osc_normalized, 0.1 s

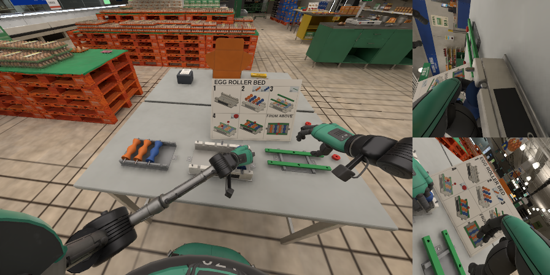R 473 -297 170, 41 -8 -91, 80 52 31, 46, tips 15 16 125, 23 77 125, 6 77 125, -10 40 66, -21 39 60. L 501 -82 24, 69 11 -72, -24 97 -8, 52, tips 15 -15 124, 24 -82 125, 6 -82 125, -10 -40 63, -21 -39 56. Base. Camera 112 11 540, 69 10 -72, 13 -99 -1

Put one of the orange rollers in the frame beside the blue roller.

[0.000, 0.000, 0.000, 0.000, 0.000, 0.000, 0.04, 0.000, 0.000, 0.000, 0.000, 0.000, 0.000, 0.000, 0.000, 0.000, 0.000, 0.000, 0.000, 0.000, 0.000, 0.000, 0.005, -0.009, 0.000, 0.000, 0.000, 0.000, -0.06, 0.000, 0.000, 0.000, 0.000, 0.000, 0.000, 0.000, 0.000, 0.000, 0.000, 0.005, 0.006, 0.000, 0.000, 0.000, 0.000, 0.000, 0.000]
